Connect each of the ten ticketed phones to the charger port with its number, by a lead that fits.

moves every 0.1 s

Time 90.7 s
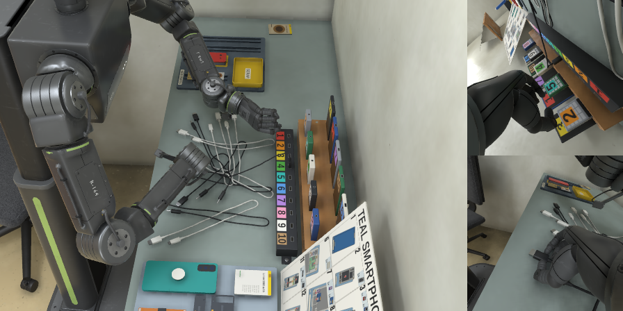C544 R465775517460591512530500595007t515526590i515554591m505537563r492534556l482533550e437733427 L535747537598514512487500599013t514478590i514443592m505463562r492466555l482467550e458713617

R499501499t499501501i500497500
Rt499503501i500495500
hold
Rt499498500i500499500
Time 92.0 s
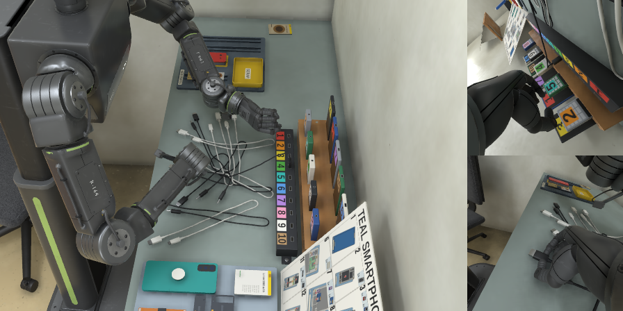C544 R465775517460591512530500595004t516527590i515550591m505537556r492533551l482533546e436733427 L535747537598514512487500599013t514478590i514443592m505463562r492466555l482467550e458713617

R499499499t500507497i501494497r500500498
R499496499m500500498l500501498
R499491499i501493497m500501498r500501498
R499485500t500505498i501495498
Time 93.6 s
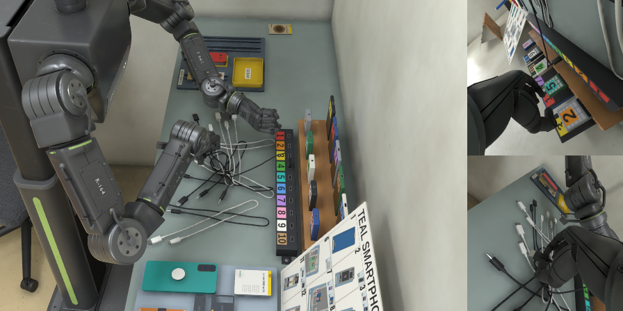C544 R485759513514599502522495597004t515527590i515550591m505537555r492535549l482534544e444729424 L535747537598514512487500599013t514478590i514443592m505463562r492466555l482467550e458713617

R525494494495497476500
R525494495496497476500
R526494495496497476500
R526495495496497476500
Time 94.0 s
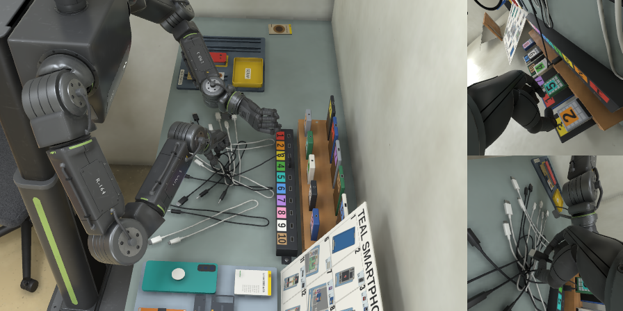C544 R494757512540592499517494598004t515527590i515550591m505537555r492535549l482534544e444728423 L535747537598514512487500599013t514478590i514443592m505463562r492466555l482467550e458713617

R526495494496497476500
R526495494495497476500
R528496493495497476500m500500501 L499499499
R530497493495497475500 L500499498
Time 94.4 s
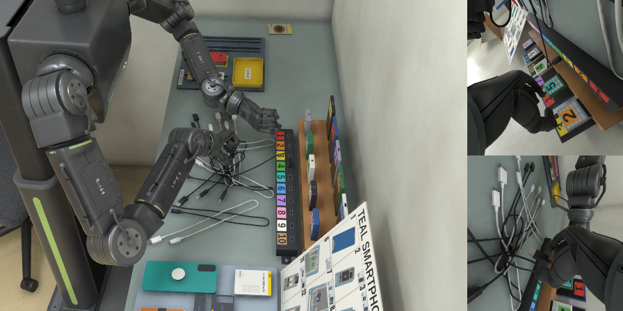C544 R504756510563578496512495599004t515527590i515550591m505537555r492535549l482534544e443728422 L535747537598514512487500599013t514478590i514443592m505463562r492466555l482467550e458713617

R534497493496497475500 L500499497
R537498492496497476500t501504498 L500499496
R543499491496497476500m500500499 L500499495
R550501489496497477500 L500499495500499499500
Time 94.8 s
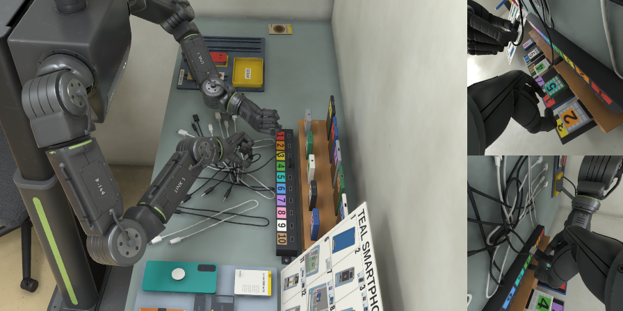C544 R515755508580560495508497600004t516527590i515550591m505537556r492535549l482534544e444728422 L535747536598514512487500599013t514478590i514443592m505463562r492466555l482467550e459713616

R553503489496497479500 L500500496
R552505489497498484500t500505498i501496498 L500501496
R544506490498499490500i501495498m500501499r500500499l500500499 L500501497
R535506492t500506498i501494498 L500501497
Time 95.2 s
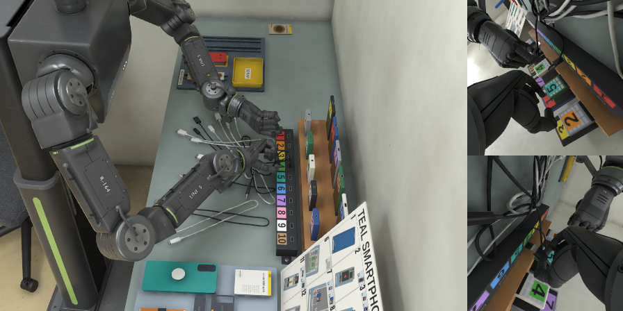C544 R535755504592540496504500600004t516527590i515551591m505537554r492535549l482534544e448728425 L535748534598514513487500599013t514478590i514443592m505463562r492466555l482467550e459715615

R524504494i501493497m500501499r499501499l500501499 L500501497
Rt499504499i501495498m500500499
Ri501496499
Ri501496498m500499501r500500501l501499501
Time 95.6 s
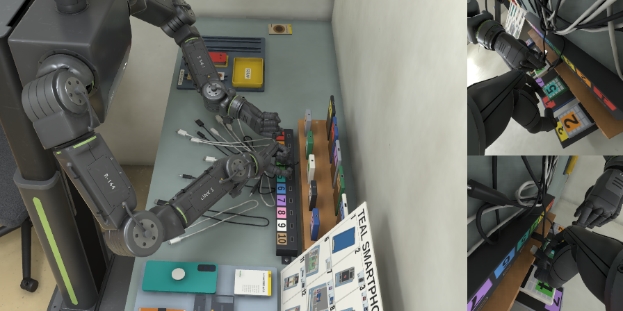C544 R541757503592539496504500600005t515527591i515550592m505538553r491536548l481535543e452727426 L536748534598514513487500599013t514478590i514443592m505463562r492466555l482467550e459715614

Rr500499501
Rm500500502 L499499500
hold
hold
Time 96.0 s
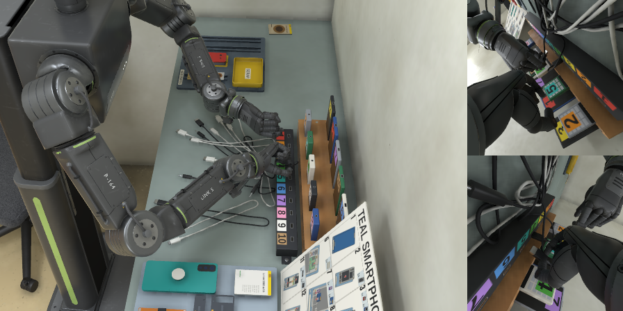C544 R541757503592539496504500600004t515527591i515550592m505537555r491535549l482534544e452727426 L536748534598514513487500599013t514478590i514443592m505463562r492466555l482467550e459715614

hold
hold
hold
hold
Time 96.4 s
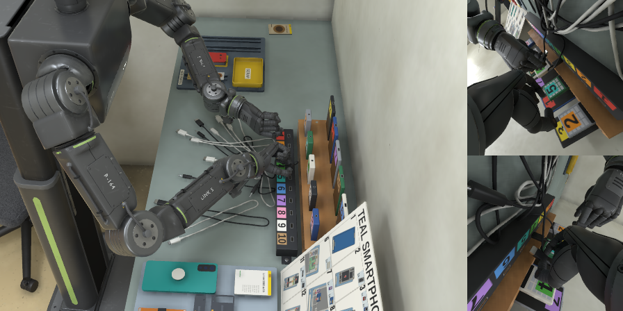C544 R541757503592539496504500600004t515527591i515550592m505538555r491535549l482534544e452727426 L536748534598514513487500599013t514478590i514443592m505463562r492466555l482467550e459715614

hold
hold
hold
hold
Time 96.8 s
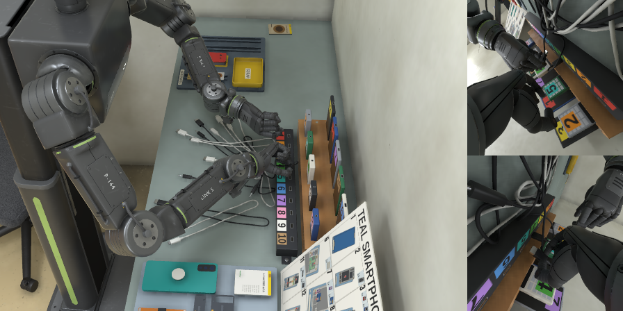C544 R541757503592539496504500600004t515527591i515550592m505538555r491535549l482534544e452727426 L536748534598514513487500599013t514478590i514443592m505463562r492466555l482467550e459715614

hold
hold
hold
hold
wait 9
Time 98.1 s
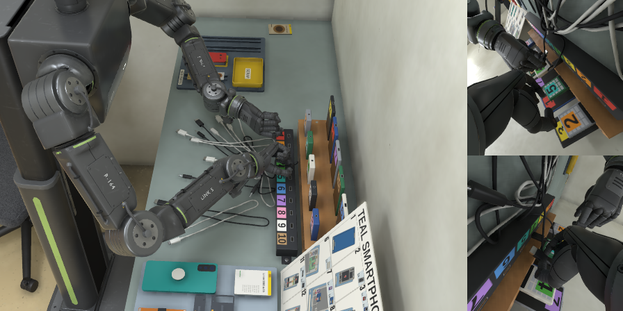C544 R541757503592539496504500600004t515527591i515550592m505538555r491535549l482534544e452727426 L536748534598514513487500599013t514478590i514443592m505463562r492466555l482467550e459715614

hold
hold
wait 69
R503501500501500498500
R505502499501501497500t500505498i500494498
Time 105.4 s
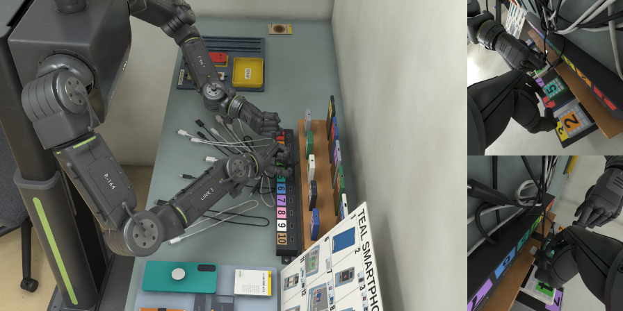C544 R542757503592538496504500600004t515527591i515550592m505538555r491535549l482534544e452727427 L536748534598514513487500599013t514478590i514443592m505463562r492466555l482467550e459715614

R508503499502502496500t501506497i501494497m500500499r500501499l500501499
R507504499502502496500m500500498
R505505499
R503506499501501498500
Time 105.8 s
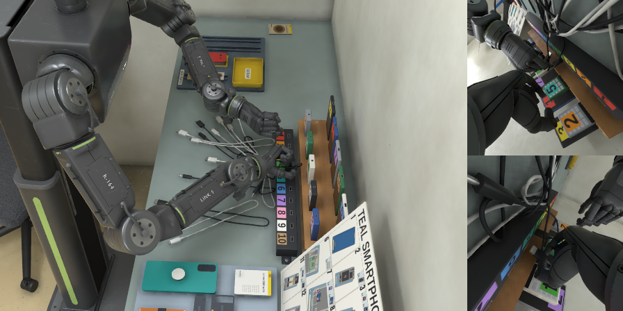C544 R544758503594535495506498600004t515527590i516550592m506538553r491536548l482535543e450729430 L536748534598514513487500599013t514478590i514443592m505463562r492466555l482467550e459715614

hold
hold
R499500500
hold
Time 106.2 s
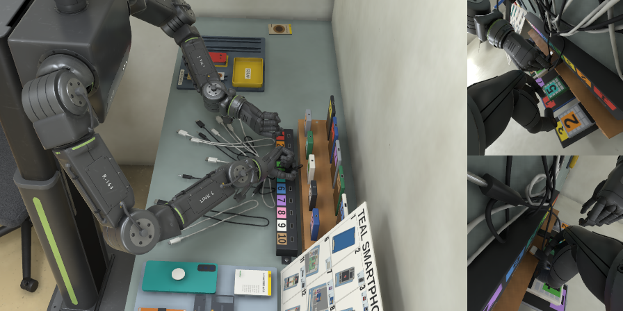C544 R544759503594534495507497600004t515527590i516550592m506538553r491536548l482535543e449730431 L536748534598514513487500599013t514478590i514443592m505463562r492466555l482467550e459715614

hold
hold
hold
hold
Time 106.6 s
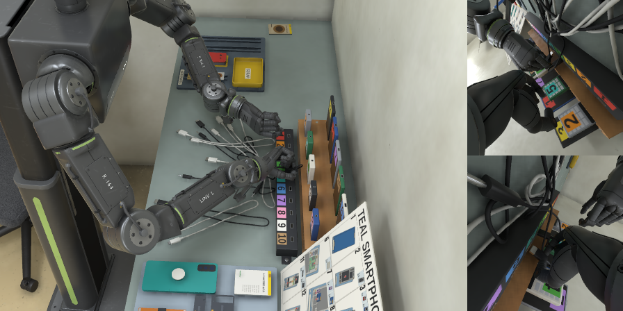C544 R544759503594534495507497600004t515527590i516550592m506538553r491536548l482535543e449730431 L536748534598514513487500599013t514478590i514443592m505463562r492466555l482467550e459715614

hold
hold
hold
hold
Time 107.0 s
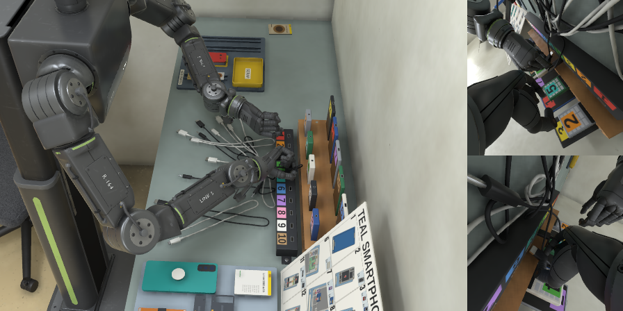C544 R544759503594534495507497600004t515527590i516550592m506538553r491536548l482535543e449730431 L536748534598514513487500599013t514478590i514443592m505463562r492466555l482467550e459715614

hold
hold
hold
hold
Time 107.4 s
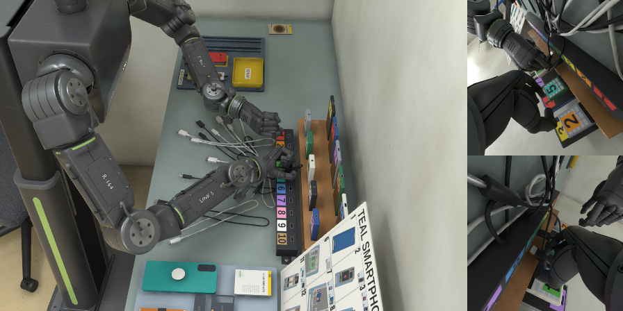C544 R544759503594534495507497600004t515527590i516550592m506538553r491536548l482535543e449730431 L536748534598514513487500599013t514478590i514443592m505463562r492466555l482467550e459715614

hold
hold
hold
hold
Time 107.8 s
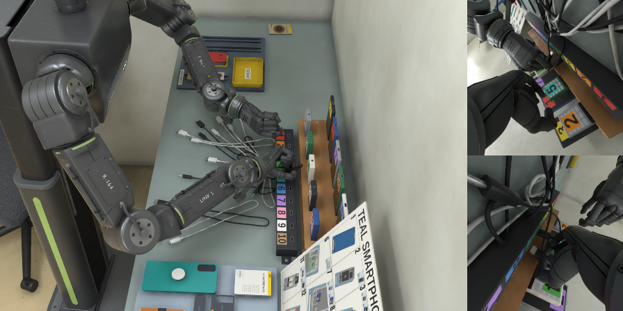C544 R544759503594534495507497600004t515527590i516550592m506538553r491536548l482535543e449730431 L536748534598514513487500599013t514478590i514443592m505463562r492466555l482467550e459715614

hold
hold
hold
hold
